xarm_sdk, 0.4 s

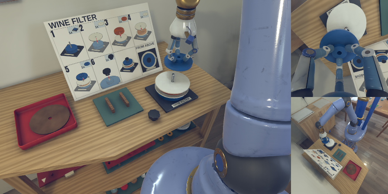R 440 -258 151, 1 -1 -100, 92 40 1, 32, tips 0 -24 146, 21 12 146, -21 12 146. Base. Camera 64 228 526, 54 -46 -70, -65 -76 0
arm.set_servo_cartesian([439.8, -258.3, 151.3, 179.6, 0.8, 113.7])
arm.set_gripper_position(193)
arm.move_thumb(0.0, -24.1, 145.9)
arm.move_index(20.9, 12.0, 145.8)
arm.move_middle(-21.3, 11.7, 146.1)
base.move(0.0, 0.0, 0.0)

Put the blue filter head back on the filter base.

arm.set_servo_cartesian([418.5, -214.0, 144.4, 179.8, 0.2, 113.7])
arm.set_gripper_position(106)
arm.move_thumb(0.0, -11.2, 140.8)
arm.move_index(3.9, 3.0, 137.8)
arm.move_middle(-2.9, 1.7, 137.1)
base.move(0.1, 0.0, 0.0)
